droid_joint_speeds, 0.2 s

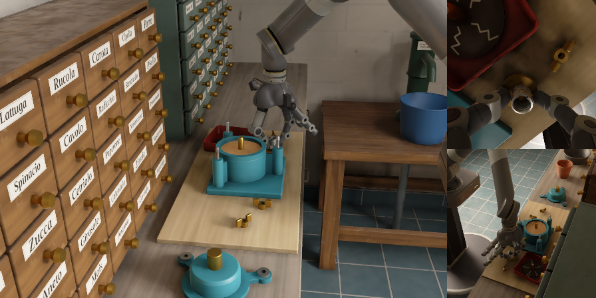R joints -11 40 -46 102 19 62 69, 566 -213 883, 0 0 -100, -71 -71 0, 29, tips 0 -27 176, 30 125 156, 0 26 178, -30 122 160. Torso joints 707. Camera 394 1028 1453, 22 -88 -43, -97 -24 -2

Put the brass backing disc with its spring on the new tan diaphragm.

[-0.01, -0.01, -0.01, 0.00, -0.01, 0.01, 0.00, 0.92, 0.000, 0.057, -0.023, 0.000, -0.022, 0.021, 0.000, -0.116, -0.041, 0.000, -0.022, 0.017, 0.000]
